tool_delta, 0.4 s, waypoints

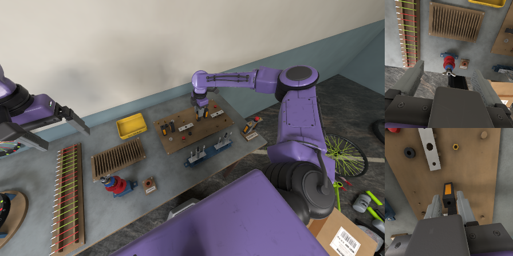R 37 548 500, 0 100 -1, -47 1 88, 32. L -357 308 186, 0 100 0, 89 0 45, 94. Base. Head -27 55. Camera 620, 0 82 58, 100 0 0

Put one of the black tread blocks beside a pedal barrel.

R500500510500500500500 L501500499 B499500500
